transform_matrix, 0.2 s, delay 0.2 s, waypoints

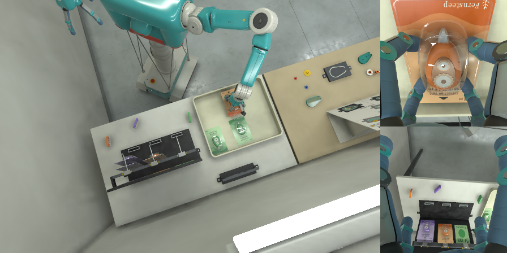R 333 -69 497, 0 0 -100, 0 100 0, 126, tips 0 -73 123, 72 0 123, 0 72 123, -72 0 123. L 284 601 42, 1 0 -100, 100 -9 1, 61, tips 0 38 123, 38 0 123, 0 -37 122, -36 0 122. Base. Camera 662 488 1201, -14 -5 -99, -38 93 0
right matrix: -1.000 -0.003 0.001 0.333 -0.003 1.000 -0.004 -0.069 -0.001 -0.004 -1.000 0.497; gripper: 0.126; thumb: 0.000 -0.073 0.123; index: 0.072 0.000 0.123; middle: 0.000 0.072 0.123; ring: -0.072 0.000 0.123
left matrix: 0.094 0.996 0.011 0.284 0.996 -0.094 -0.001 0.601 0.000 0.011 -1.000 0.042; gripper: 0.061; thumb: 0.000 0.038 0.123; index: 0.038 0.000 0.123; middle: 0.000 -0.037 0.122; ring: -0.036 0.000 0.122
base: 0.000 0.000 0.000

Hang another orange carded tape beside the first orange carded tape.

right matrix: -1.000 0.000 -0.001 0.332 0.000 1.000 0.001 -0.069 0.001 0.001 -1.000 0.497
left matrix: 0.222 0.975 0.025 0.288 0.975 -0.223 0.025 0.597 0.030 0.019 -0.999 0.077; gripper: 0.046; thumb: 0.000 0.024 0.119; index: 0.019 0.000 0.118; middle: 0.000 -0.019 0.117; ring: -0.019 0.000 0.117
